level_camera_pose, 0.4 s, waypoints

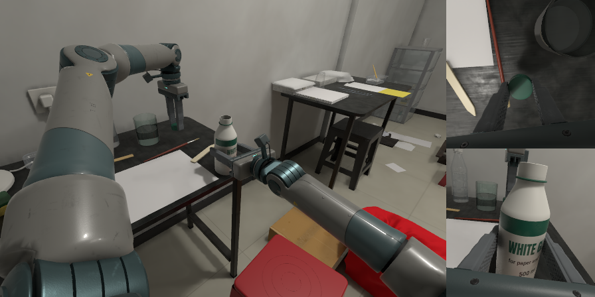R 2 360 623, -55 15 82, 83 0 56, 68. L -184 362 811, 0 100 0, -70 0 71, 40. Camera 438, 0 50 87, 100 0 0
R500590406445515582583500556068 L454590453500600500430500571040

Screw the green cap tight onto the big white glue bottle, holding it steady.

R500590406445516582583500556059 L462578443500600499409500541030
